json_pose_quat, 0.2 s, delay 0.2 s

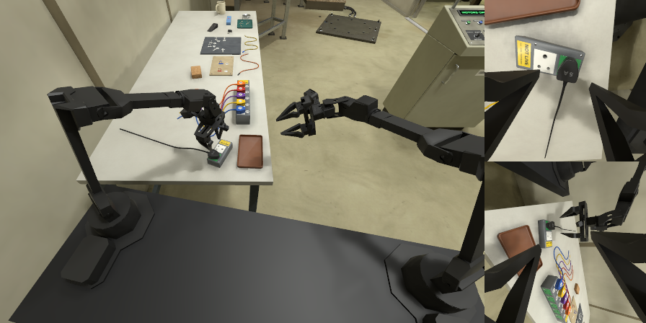R 414 -10 1030, -22 90 -36, -12 35 93, 66. L 396 237 914, 1 1 -100, -97 23 -1, 66. Camera -133 15 1500, 61 12 -78, 20 -98 0
{"right": {"position": [0.414, -0.010, 1.030], "rotation": [0.060, 0.113, -0.818, -0.561], "gripper": 0.066}, "left": {"position": [0.396, 0.237, 0.914], "rotation": [0.009, -0.620, 0.785, 0.002], "gripper": 0.066}}

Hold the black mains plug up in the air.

{"right": {"position": [0.415, 0.000, 1.030], "rotation": [0.061, 0.114, -0.812, -0.569]}, "left": {"position": [0.397, 0.233, 0.911], "rotation": [0.009, -0.623, 0.782, 0.002]}}
